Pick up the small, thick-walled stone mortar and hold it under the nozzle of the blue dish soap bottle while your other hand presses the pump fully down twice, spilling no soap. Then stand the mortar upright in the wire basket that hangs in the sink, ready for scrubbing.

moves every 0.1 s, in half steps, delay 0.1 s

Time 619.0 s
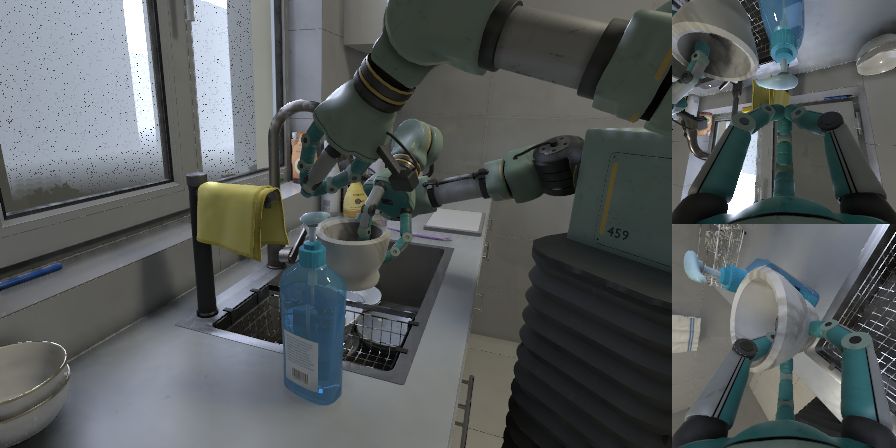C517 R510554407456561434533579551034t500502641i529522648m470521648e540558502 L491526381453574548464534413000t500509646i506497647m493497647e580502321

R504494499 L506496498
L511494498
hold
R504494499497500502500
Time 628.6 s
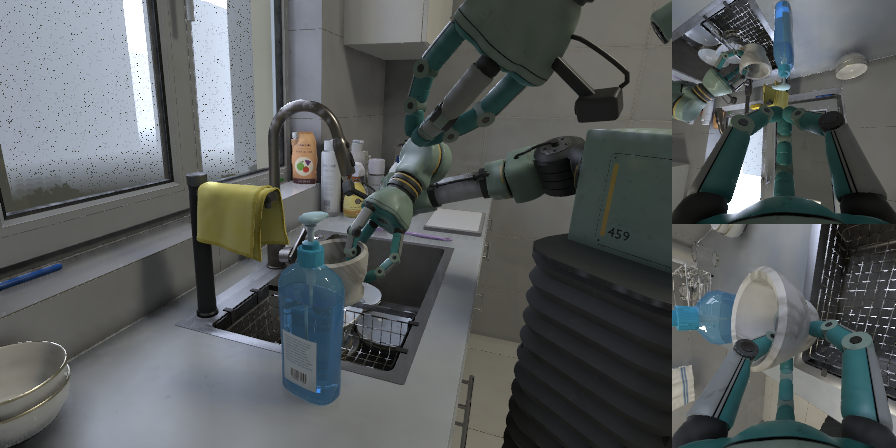C517 R506566414441568457557573537034t500502641i529523648m471521648e540558502 L520506350454574548463533413000t500507644i505494647m492496647e604494295

R499540510501548502500 Li496503498m506501498
R501540512499548503500
R498540516501548504500e491522458 Lt500502502i500501500m502499500
R496538519499548506500 L504498499
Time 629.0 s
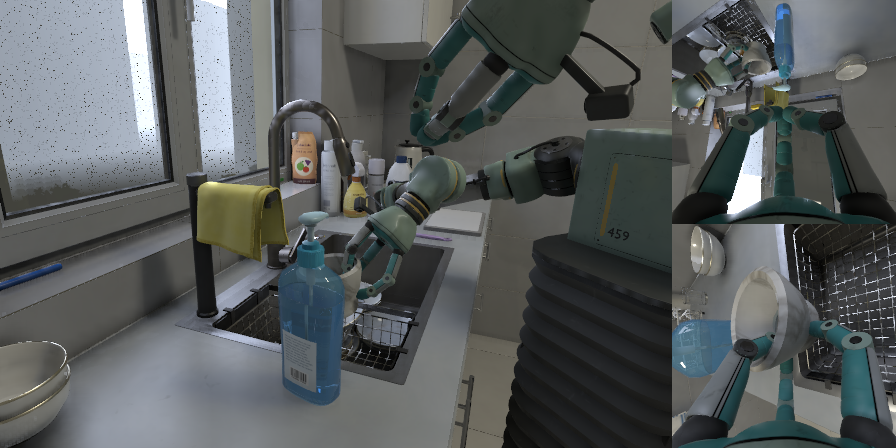C517 R505575416431569478566573517034t500502641i529523648m471521648e537560494 L521506350454574548463533413000t500507645i505494647m492496648e605494294

R491536526502548506500 Lm503499500
R484534530502548506500 Lt500499501
R473532535502546506500e489490483 Lt500498500
R463532542501546509500e486472490 Lt500497500i498501500
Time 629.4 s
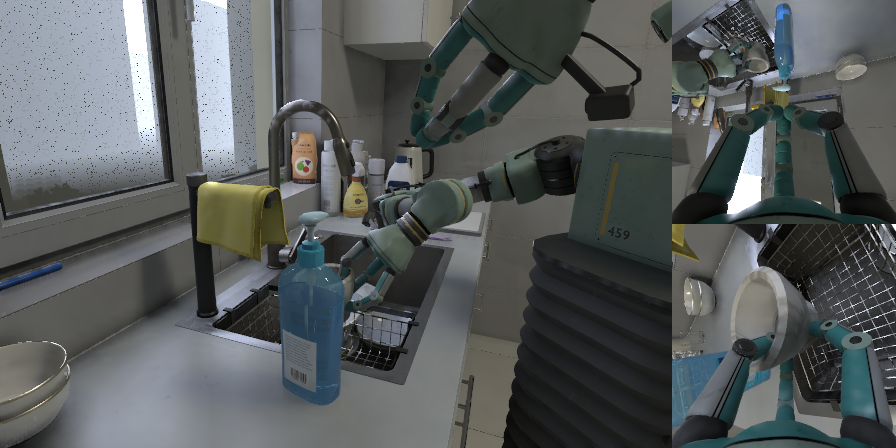C517 R502583422426567499567574499034t500502641i529523648m470521648e535562489 L521506350454574548463533413001t500508647i506495648m493495649e605494294

R452536551501548509500e488472496 Lt500496497i491504495m510504494
R446546555504546509500e496494498 Lt500486490i478512484m523512483
R448570549503538508500e509526496 Lt500483488i474514479m527514479
R459596539503528505500e518548495 Lt500490494i483509488m518509488
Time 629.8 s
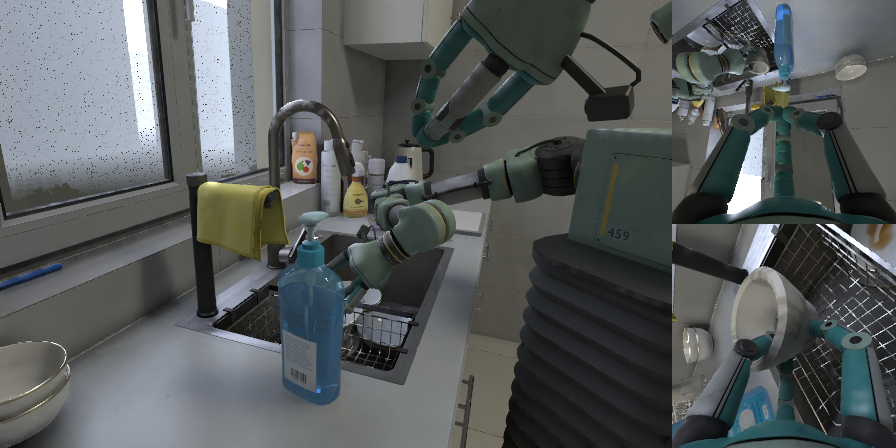C517 R492592431426564520562577482034t500502641i529523648m471521648e535560489 L521506350454574548463533413000t500505644i505495647m494496647e605494294

R478612524501518504500e522554493 Lt500497498i492504495m509504495
R492610513e523556492 Lt500501500i497502498m505502498
R499592503e521548491 Lm504502498
R503570501
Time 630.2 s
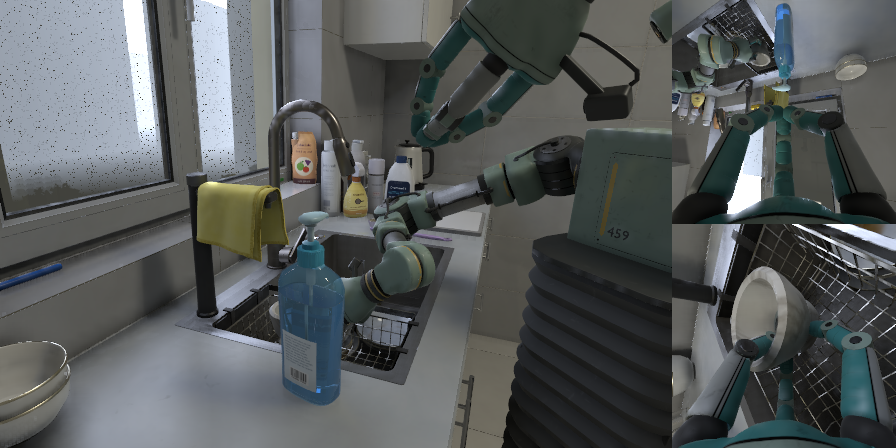C517 R488611435427563527559578478034t500502641i529523648m470521648e539569489 L521506350454575548463533413000t500508645i506495647m493496648e605494294

R504544499
R504526499
R505512497501500502500
R503504498
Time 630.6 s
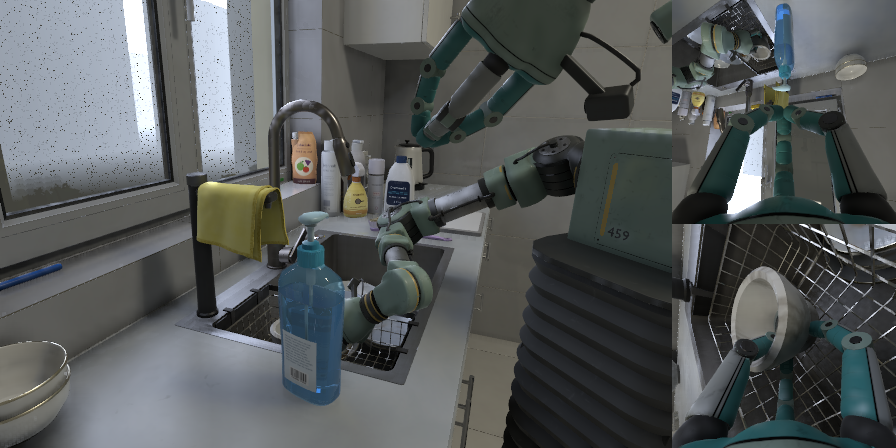C517 R488618435427563526559578478034t500503641i529523648m470521648e540572488 L521506350454574548463533413000t500508645i506495647m493496648e605494294

R504500499
hold
hold
Lt500498499
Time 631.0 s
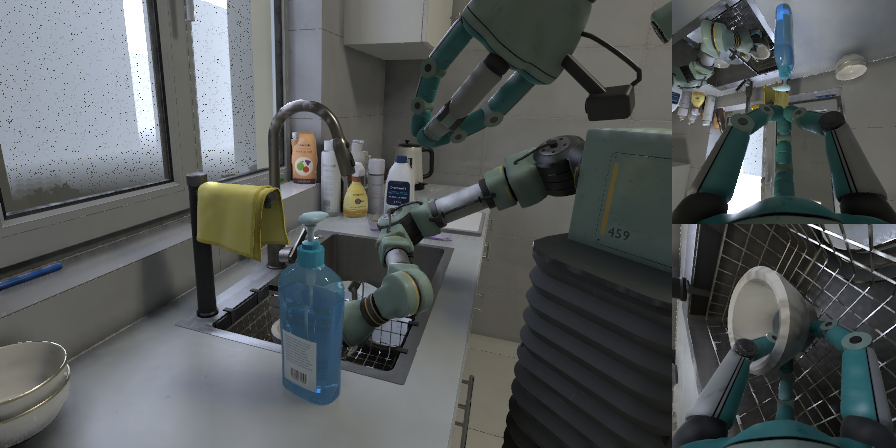C517 R488619434427563526559578478034t500503641i529522648m470521648e540572488 L521506350454574548463533413000t500508645i506495647m493496648e605494294

hold
hold
hold
R503494501501500502500 L503498501
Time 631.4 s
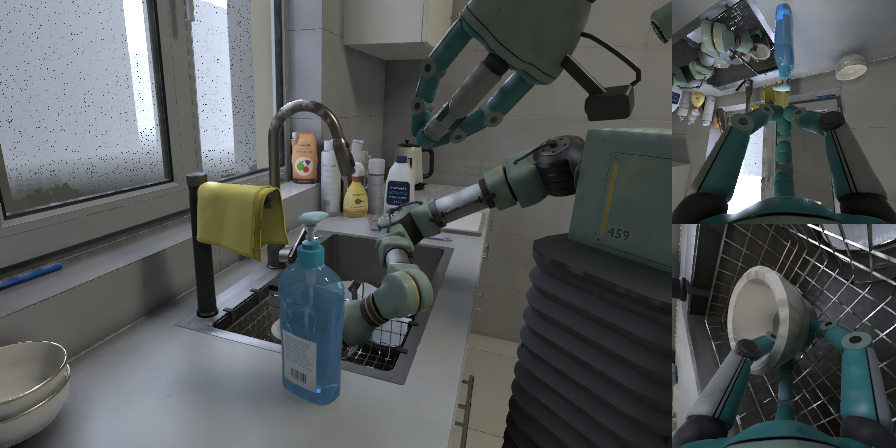C517 R488619435427563526559578478034t500503641i529522648m471521648e540572488 L521506350454574548463533413000t500508645i506495647m493496648e605494294

hold
Lt500497499
L503496501i496502497
hold
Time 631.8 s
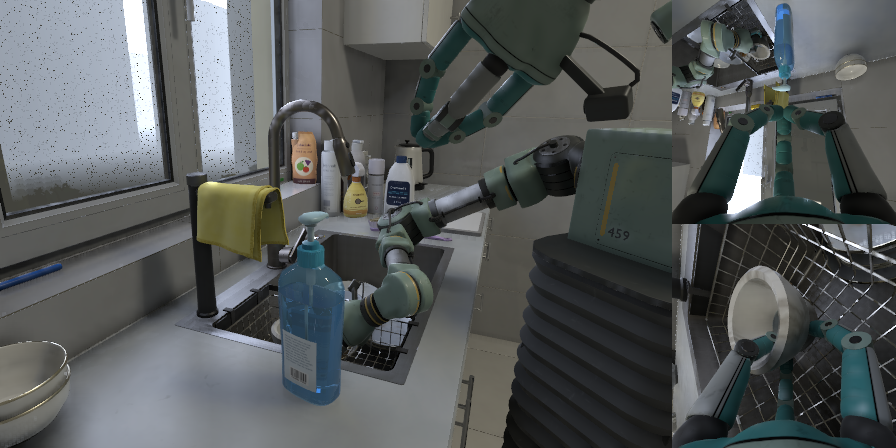C517 R488619435427563527559578478034t500503641i529522648m471521648e540572488 L521506350454574548463533413000t500507645i506495647m493496648e605494294

R503494498 Li496502498
Li496502498m504502497
Rt500486508i511506500m489506500
Rt500483508i512507501m488507501
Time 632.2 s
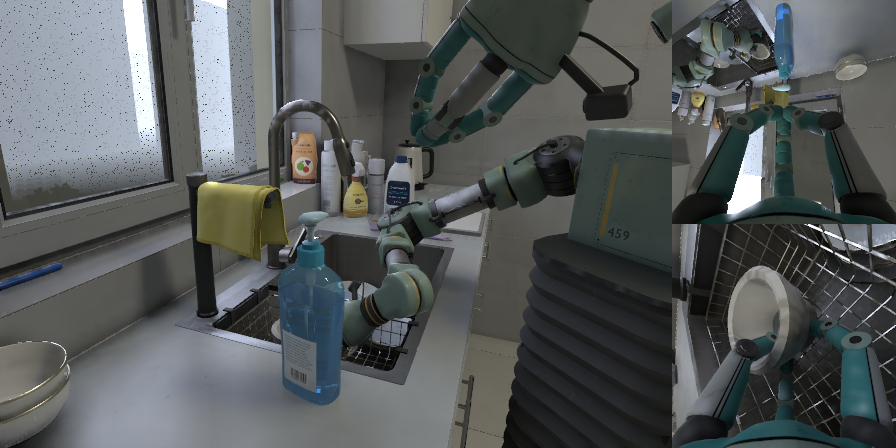C517 R488619435427563527559578478034t500503641i529522648m470521648e540572488 L521506350454574548463533413000t500507645i506495647m493496647e605494294

Rt500490502i514507501m486507501 Lt500498500
R503502501t500490502i511504499m489504499
Rt500490501i505499498m496500498
Rt500490500i501497498m499498498 Lt500498499
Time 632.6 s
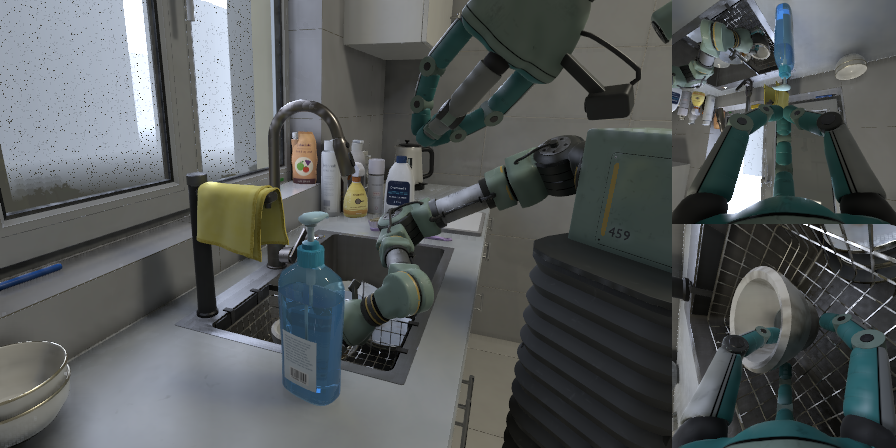C517 R488619434426562527558578478063t500487647i544529648m455528648e540572488 L521506350454574548463533413000t500507646i506495647m493496647e605494294

Rt500490500i499497499m501498499
Rt500490499
Rt500488500
Rt500489500
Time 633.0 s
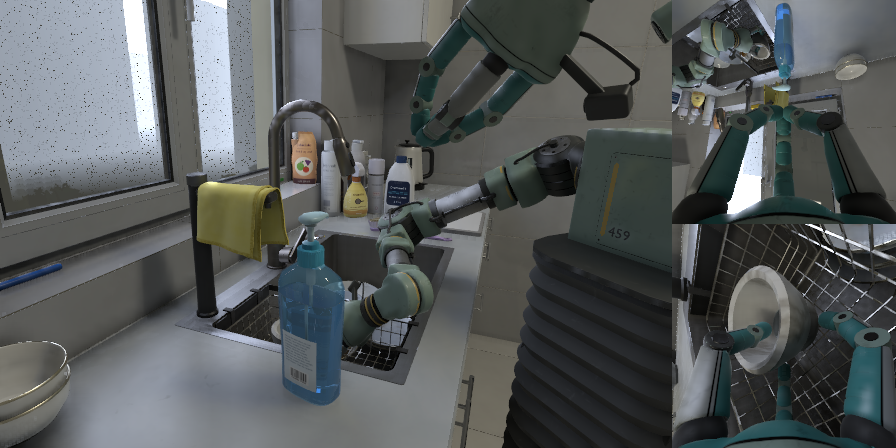C517 R488619434426562527558578478071t500472647i544526647m456526647e540572488 L521506350454574548463533413000t500507646i506495647m493496647e605494294

hold
Lm505503498
hold
hold
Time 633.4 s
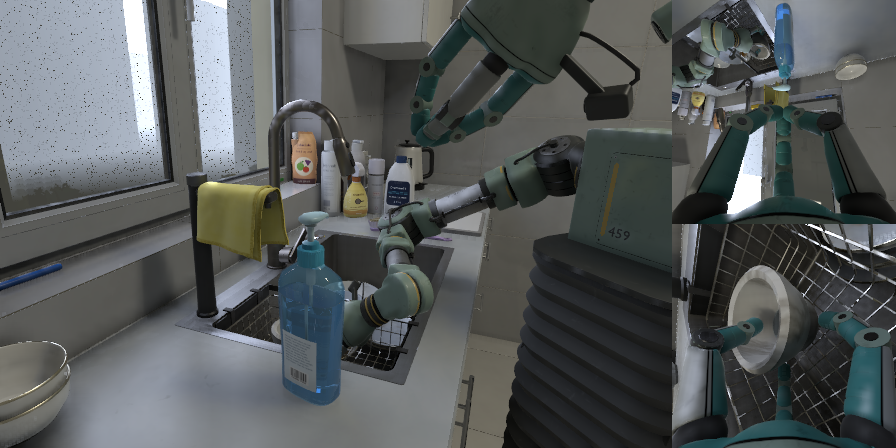C517 R488619434426562527558578478076t500464647i544526647m456526647e540572488 L521506350454574548463533413000t500507646i506495647m493496647e605494294

hold
hold
hold
R501498502 Li495503498
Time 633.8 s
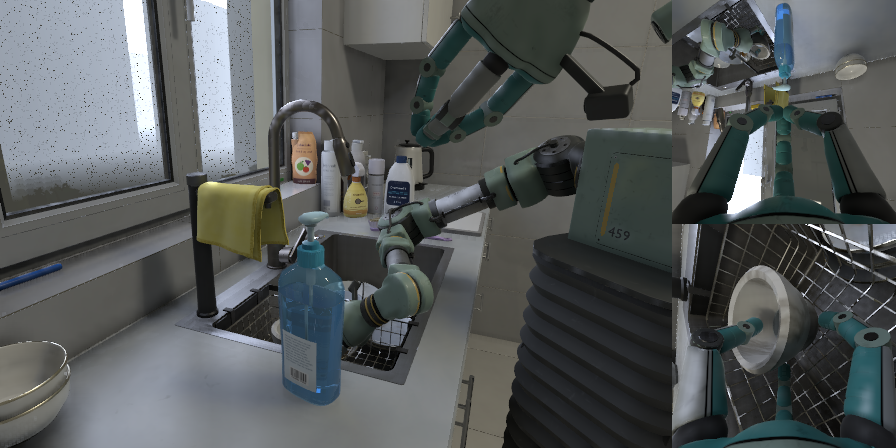C517 R488619434426562527558578478076t500464647i544526647m456526647e540572488 L521506350454574548463533413000t500507646i506495647m493496648e605494294

hold
hold
R503496501
hold
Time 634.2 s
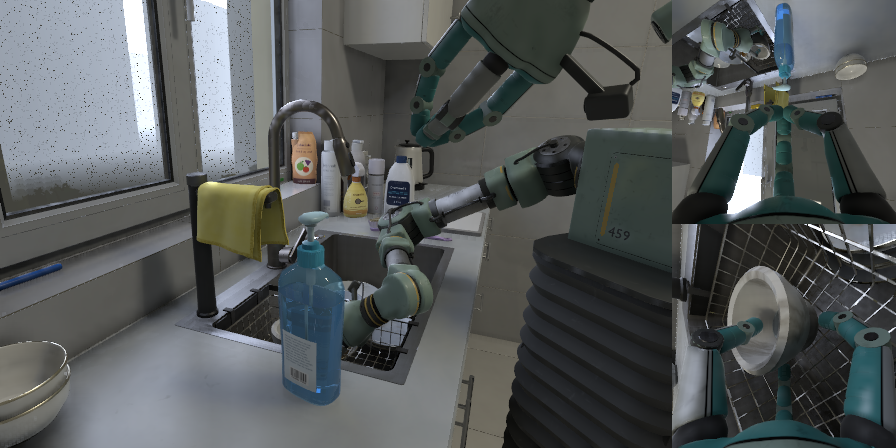C517 R488619435426562527558578478076t500464647i544526647m456526647e540572488 L521506350454574548463533413000t500507646i506495647m493496648e605494294

Rt500496500i496497500m505497500
R503492501t500484500i501500500m499500500 Lt500506502i503498501m498498501
R504488499t500476500i509505500m491505500 Lt500533508i531482508m470482508
R506474498t500472499i517510500m482510500 Lt500563504i557467504m443466503
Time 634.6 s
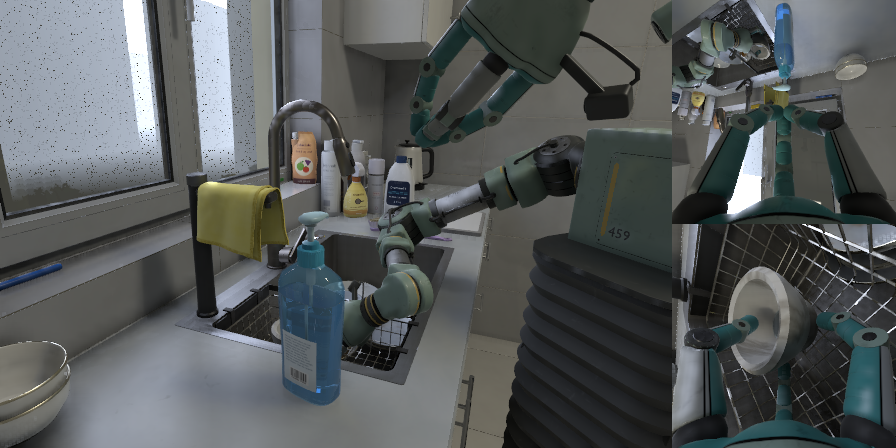C517 R488619435426562527558578478087t500450647i545526647m455526647e540572488 L521506350454574548463533413016t500517649i513491650m487492651e605494294

R509456496t500474499i522512500m478513500 Lt500563498i559466497m441466497
R514428496500498500500t500478500i520511500m480511500 Lt500542493m460477491
R519402492t500487500i513507499m487507499 Lt500519495m482490493
R522390490493490500500t500494499 Lt500507498m494497497
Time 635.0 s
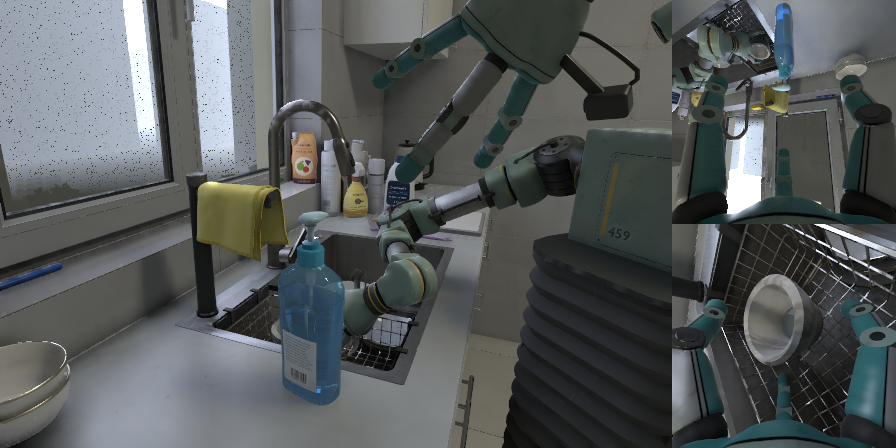C517 R490609434426562526559578479142t500420647i570540647m430540647e539570489 L521506350454574548463533413142t500580647i569459649m430459648e605494294

R524392486485482503500t500497500 Li502500498
R524410486476474504500t500499500 Lm500500499
R523432484472470504500 Lt500499500
R521452481469468504500 Lt500499500m501501499
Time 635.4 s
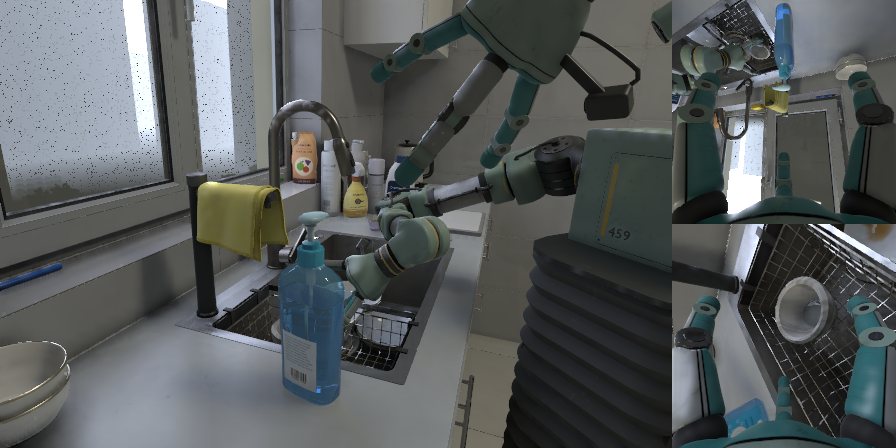C517 R494593431423563509560576477142t500418647i571541646m429541647e539563496 L521506350454574548463533413142t500583647i571459647m429459647e605494294

R519462478468468502500
R519468475467470501500
R519470475464470500500
R518472473464470500500
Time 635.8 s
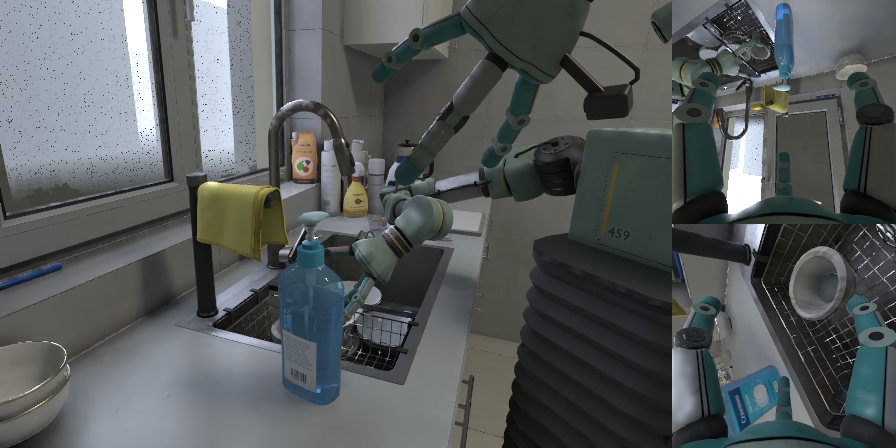C517 R497587426423562482564572474142t500418647i571541646m429541646e543559507 L521506350454574548463533413142t500582647i571458647m430459647e605494294

R519472471465472497500
R518472466465472494500
R516472463464472493500
R514470460465472490500
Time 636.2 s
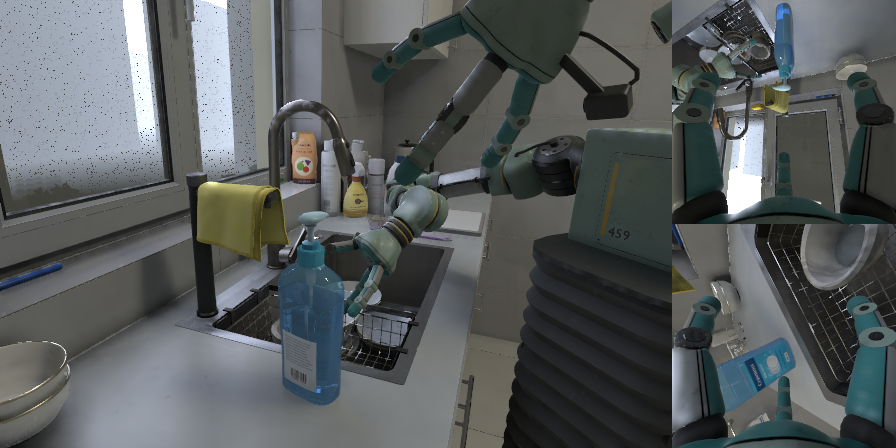C517 R500583420430557457570565471142t500418647i571541646m429541646e548555515 L521506350454574548463533413142t500582647i571458647m429459647e605494294

R512470453465470490500
R511468445465470487500
R508468437467470486500
R506466433470472487500
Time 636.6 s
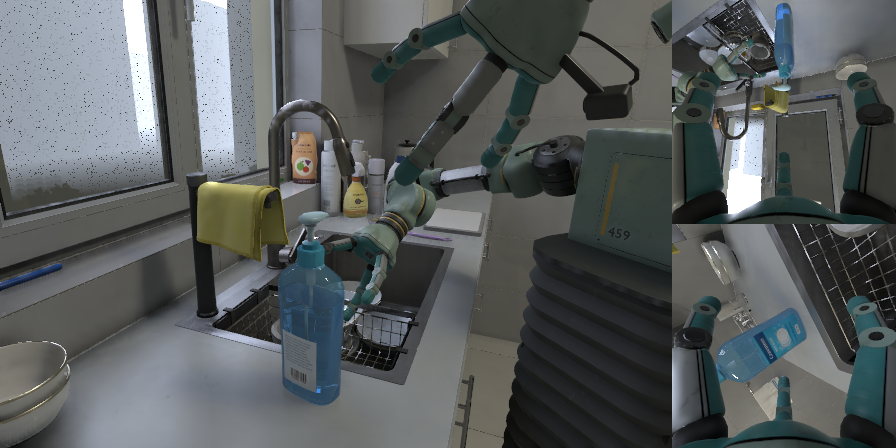C517 R501578412441552438578555472142t500418647i571541646m429541646e550554518 L521506350454574548463533413142t500582647i571458647m429459647e605494294

R503468433473474489500
R502474446480480492500
R502482463487488494500
R503488479
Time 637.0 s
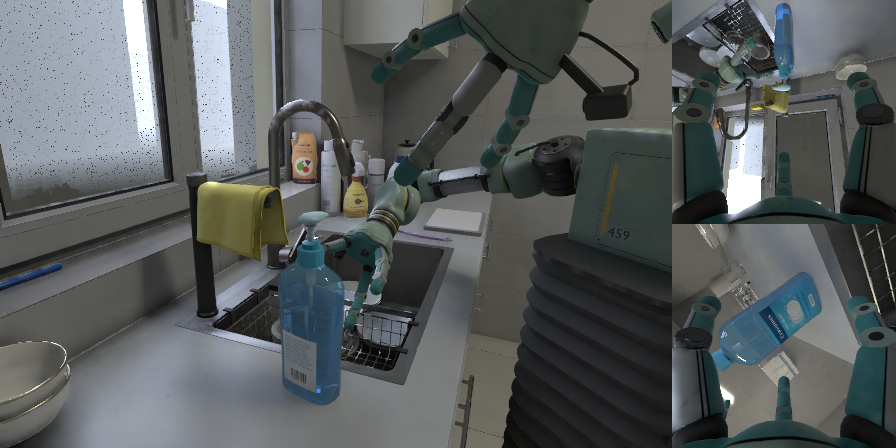C517 R502573401455544422586545476142t500418647i571541646m429541646e547554514 L521506350454574548463533413142t500582647i571458647m429459647e605494294

hold
hold
hold
R503498498
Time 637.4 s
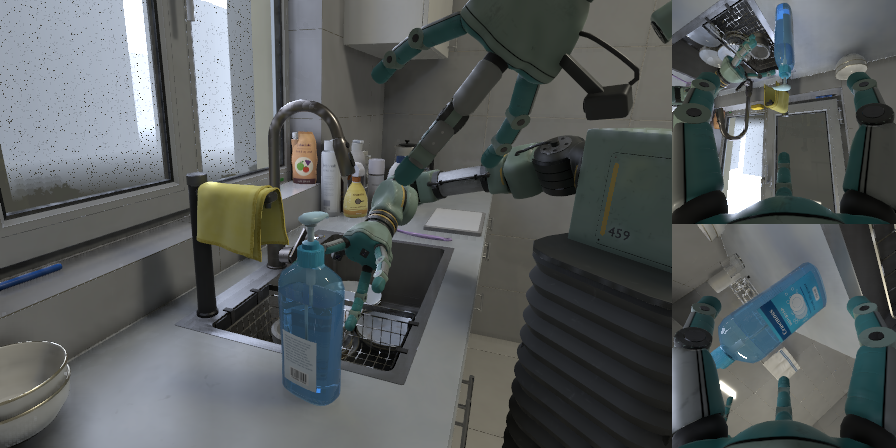C517 R502573400456544422586545476142t500418647i571541646m429541646e546554514 L521506350454574548463533413142t500582647i571458647m429459647e605494294

R498500489
R493504478
R481508457
R473514441501502502500
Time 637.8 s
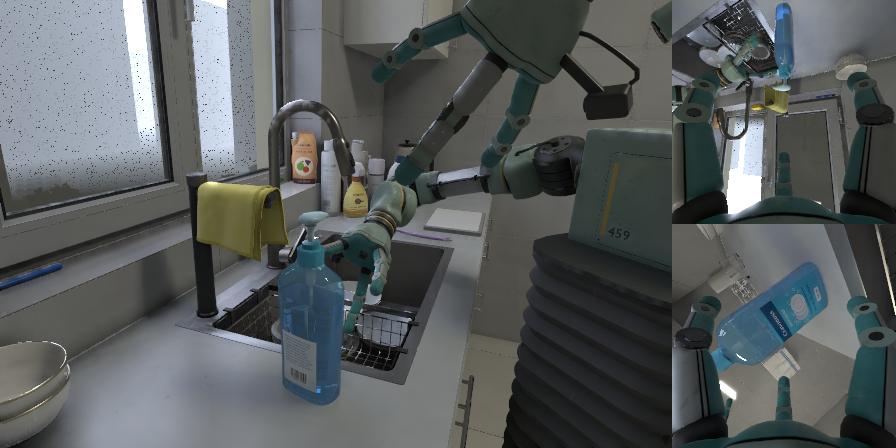C517 R501573398456544422586545476142t500418647i571541646m429541646e545555512 L521506350454574548463533413142t500582647i571458647m429459647e605494294

R467514433
R470514436
R479508454
R488504472
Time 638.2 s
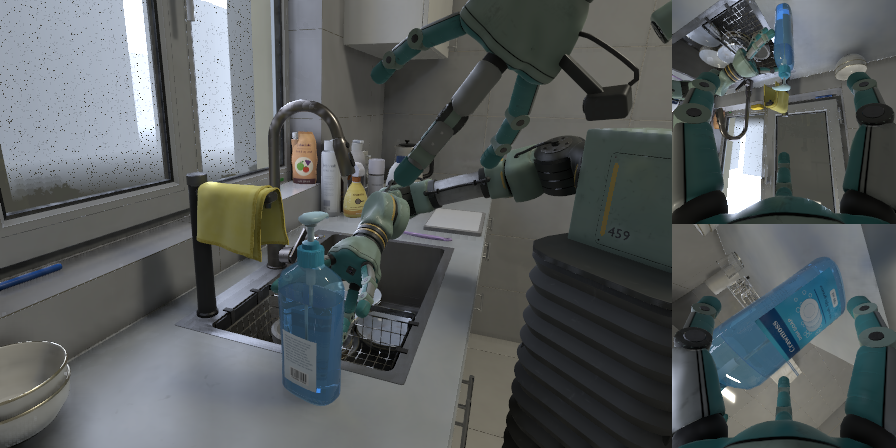C517 R494576386455544422586545476142t500418647i571541646m429541646e539560499 L521506350454574548463533413142t500582647i571458647m429459647e605494294

hold
hold
R502496499
hold
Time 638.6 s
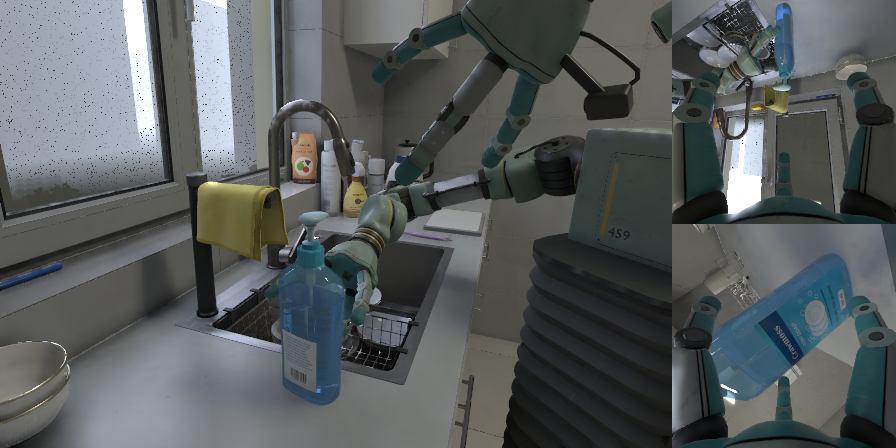C517 R494577384455544422586545476142t500418647i571541646m429541646e539560498 L521506350454574548463533413142t500582647i571458647m429459647e605494294

hold
Rt500500499m505498501
Rt500517505m518490506
Rt500520506m518489505
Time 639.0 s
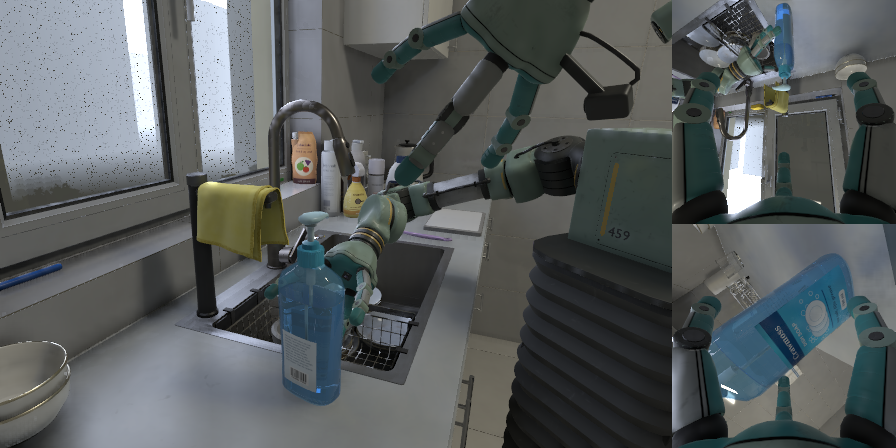C517 R493577384455544422586545476141t500422648i571541646m435538648e538560498 L521506350454574548463533413142t500582647i571458647m429459647e605494294

Rt500519505m518489504
R503498501t500511501m513492501
Rt500508500m512494500
Rt500509500m515491500
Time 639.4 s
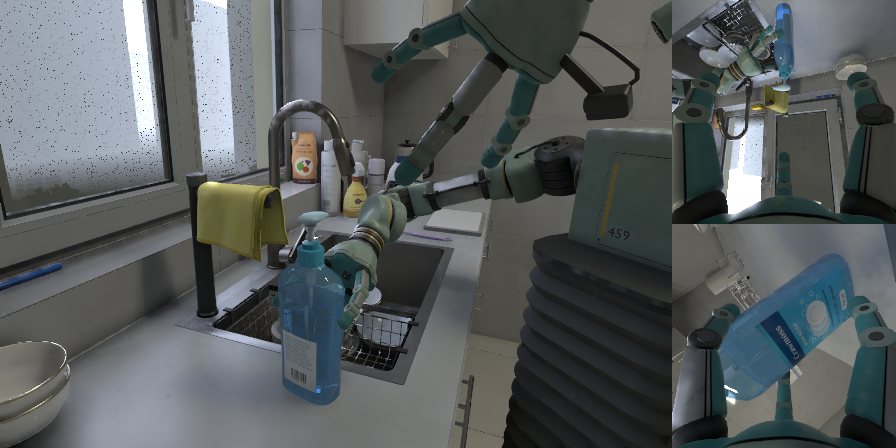C517 R493576384455543422586545476121t500437652i571541646m448530652e538560498 L521506350454574548463533413142t500582647i571458647m429459647e605494294

Rt500515501m518488500
Rt500520501
Rt500526501m517487500
Rt500528501
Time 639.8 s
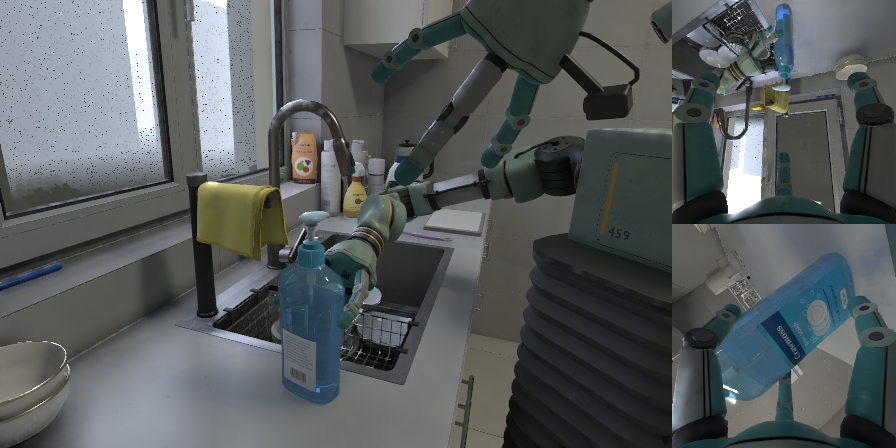C517 R493576384455543422586545475118t500439652i571541646m451532651e538560498 L521506350454574548463533413142t500582647i571458647m429459647e605494294

Rt500528500
hold
hold
R508502497
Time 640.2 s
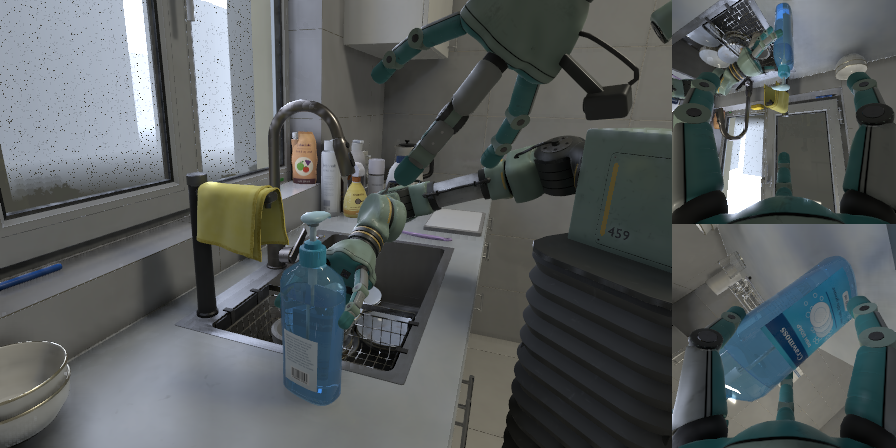C517 R493576385454543422585546475117t500443653i571541646m450535651e538560498 L521506350454574548463533413142t500582647i571458647m429459647e605494294

R506500498
R506496498
R506494498
R506492501
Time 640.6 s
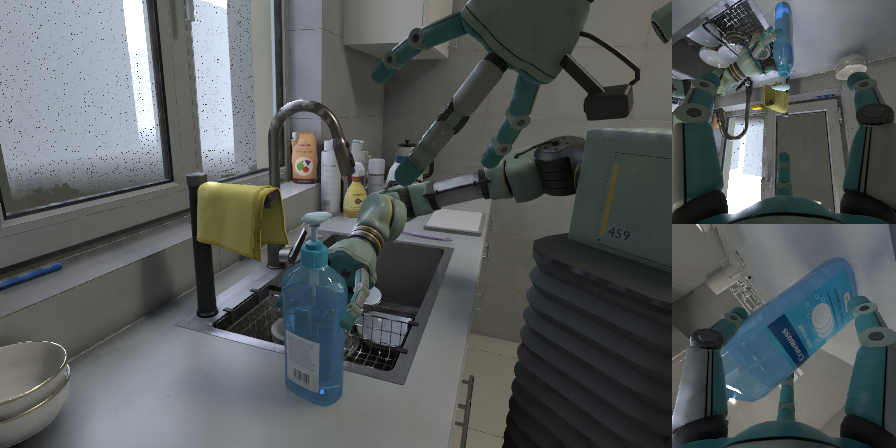C517 R493575384454543422586545475116t500445653i571541646m450537651e538560497 L521506350454574548463533413142t500582647i571458647m429459647e605494294

R506490501
R504486499
R504482499
R504476499
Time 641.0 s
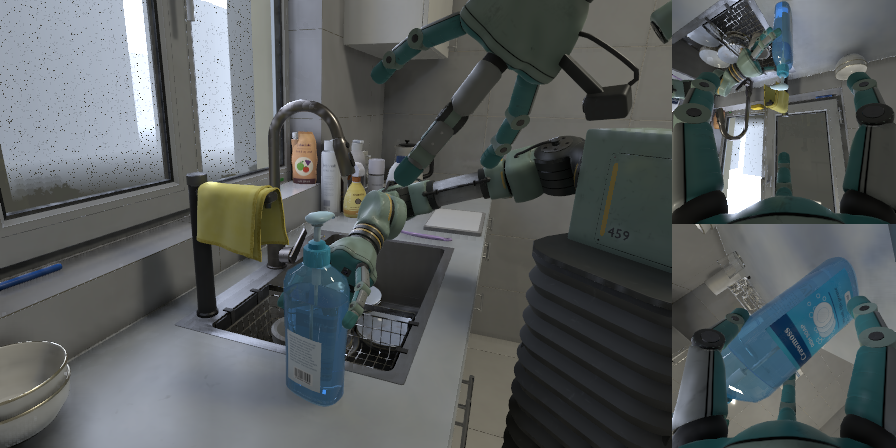C517 R493575384455544422586545476115t500447653i571541646m452539651e538559498 L521506350454574548463533413142t500582647i571458647m429459647e605494294

R504470499
R504462499
R504460499
R503460501
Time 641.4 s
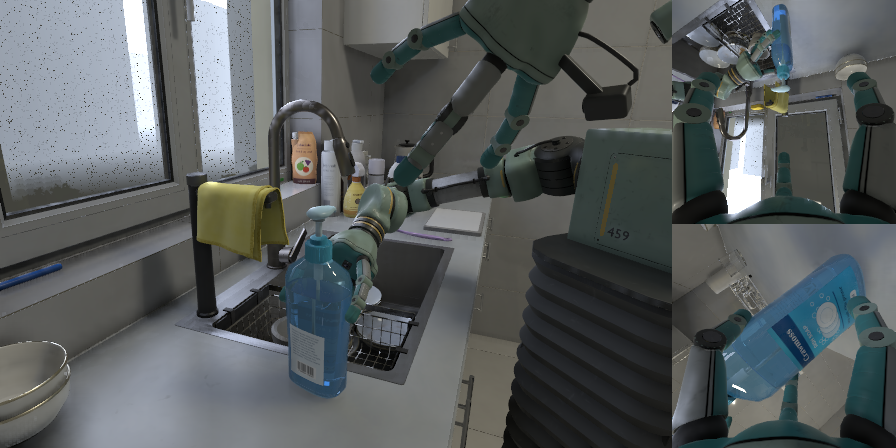C517 R493571384455544422586545476114t500449653i571541646m454542650e537557498 L521506350454574548463533413142t500582647i571458647m429459647e605494294

R503466501
hold
hold
hold
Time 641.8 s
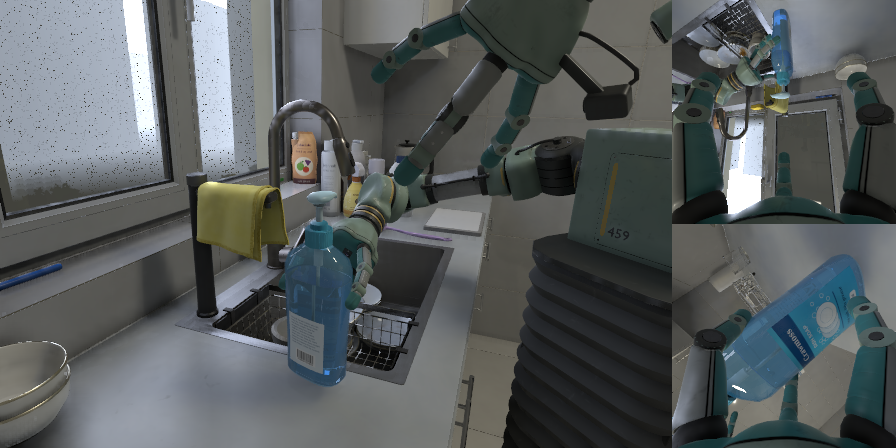C517 R493567384455544422586545476114t500449653i571541646m454542650e536554497 L521506350454574548463533413142t500582647i571458647m429459647e605494294

hold
R509490511498498501500
R516488523498496501500
R525486548500492500500
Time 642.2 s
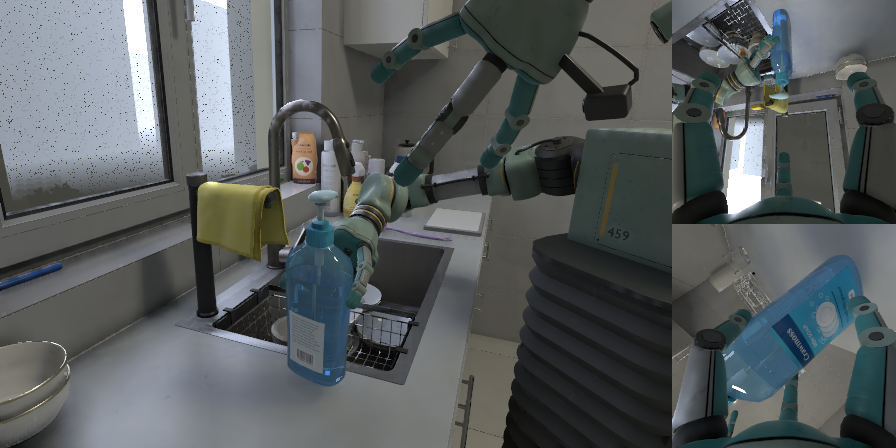C517 R494567386456544422586545477114t500449653i571541646m454542650e537554499 L521506350454574548463533413142t500582647i571458647m429459647e605494294

R533484572500488500500
R540484596502488499500
R543482611502488499500
R539482620503494498500
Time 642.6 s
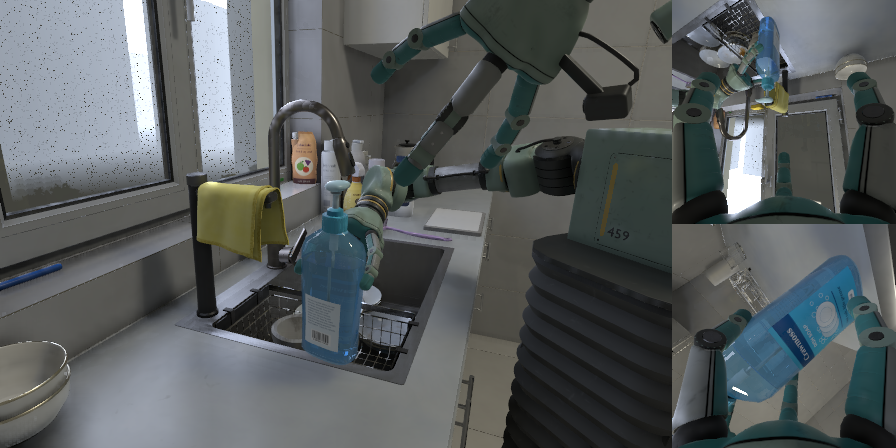C517 R500565400461545420587545483114t500450653i571541646m454542650e545547514 L521506350454574548463533413142t500582647i571458647m429459647e605494294

R536482623503498498500
R531484623504504499500
R529486623504510499500
R524488623504514499500
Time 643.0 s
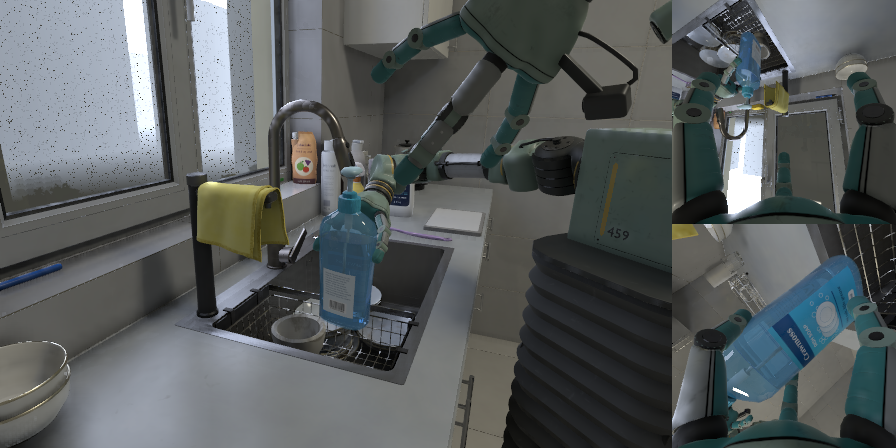C517 R505563422460547421588545483114t500450653i571541646m454542650e560537531 L521506350454574548463533413142t500582647i571458647m429459647e605494294

R523490624504518499500
R523492624504522499500
R524496623504526499500
R529500623504530502500
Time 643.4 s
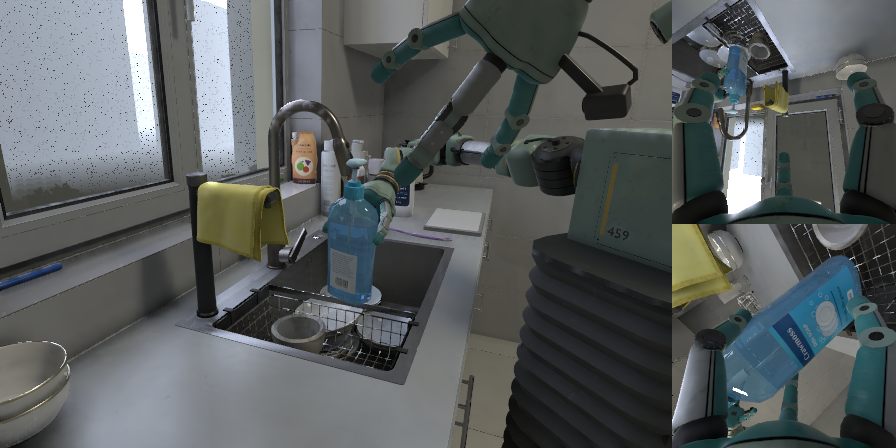C517 R508563444451550428585546473114t500450653i571541646m454542650e578526543 L521506350454574548463533413142t500582647i571458647m429459647e605494294

R534506619502530503500e609444533
R540510618501530504500
R546512616501530504500
R550518615499532506500
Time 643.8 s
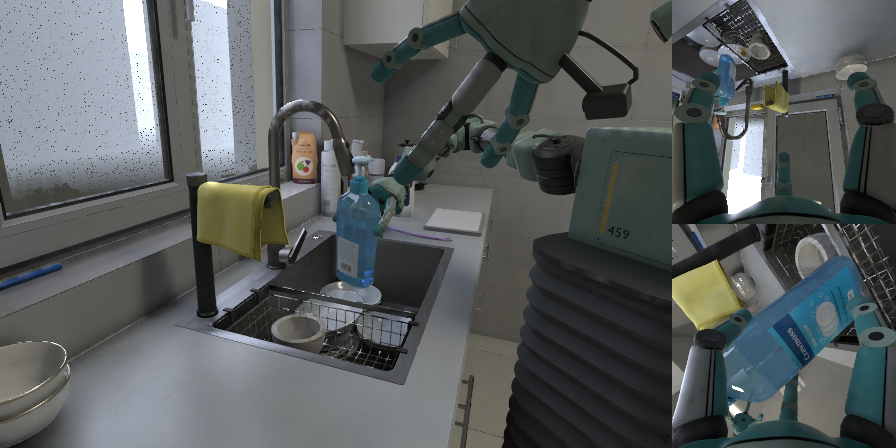C517 R512565462439549438579547461114t500450653i571541646m454542650e594519548 L521506350454574548463533413142t500582647i571458647m429459647e605494294

R553522612500532507500
R550524611498534508500
R545522612498536508500
R530520614498540508500e611570493
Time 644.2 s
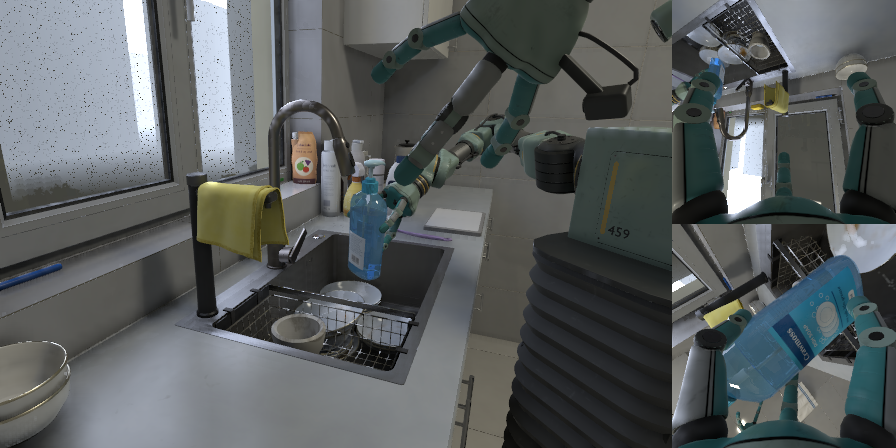C517 R520569483426547451568550446114t500450653i571541646m454542650e616519550 L521506350454574548463533413142t500582647i571458647m429459647e605494294

R513514614498542508500e593578491 Le495504503
R488506609497544507500e558580490
R468498603496546505500e521576491
R446490596497546502500
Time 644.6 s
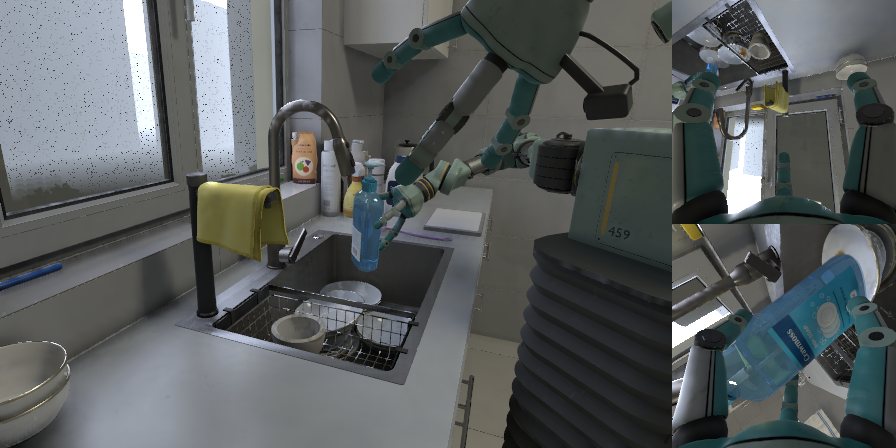C517 R521572503414543471550552431114t500450653i571541646m454543650e634531549 L521506350454574548463533413142t500582647i571458647m429459647e605494294

R431482591496546501500
R419476585496546501500
R413472582494546502500e416542503
R408472578494544502500
